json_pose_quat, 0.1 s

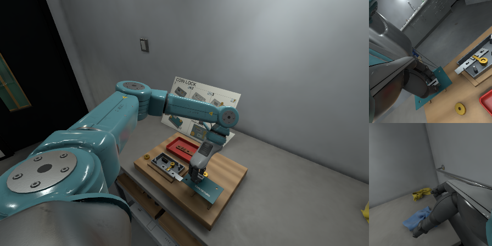R 425 -270 227, 36 77 -53, 92 -38 7, 96, tips 15 -12 123, 21 106 124, 4 106 125. L 372 336 114, 1 0 -100, 97 26 1, 10, tips 15 -33 124, 24 -58 125, 6 -59 125. Base. Head 55 34. Camera 124 72 571, 48 68 -55, 82 -58 0
{"right": {"position": [0.425, -0.270, 0.227], "rotation": [0.246, -0.718, -0.498, -0.419], "gripper": 0.096, "thumb": [0.015, -0.012, 0.123], "index": [0.021, 0.106, 0.124], "middle": [0.004, 0.106, 0.125]}, "left": {"position": [0.372, 0.336, 0.114], "rotation": [0.002, 0.609, 0.793, 0.002], "gripper": 0.010, "thumb": [0.015, -0.033, 0.124], "index": [0.024, -0.058, 0.125], "middle": [0.006, -0.059, 0.125]}, "base": [0.000, 0.000, 0.000], "head": [0.953, 0.588]}

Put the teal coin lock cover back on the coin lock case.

{"right": {"position": [0.425, -0.269, 0.226]}, "left": {"position": [0.364, 0.376, 0.119], "rotation": [0.001, 0.609, 0.793, 0.001], "gripper": 0.000, "thumb": [0.018, -0.058, 0.114], "index": [0.022, -0.045, 0.120], "middle": [0.006, -0.047, 0.119]}, "head": [0.952, 0.588]}
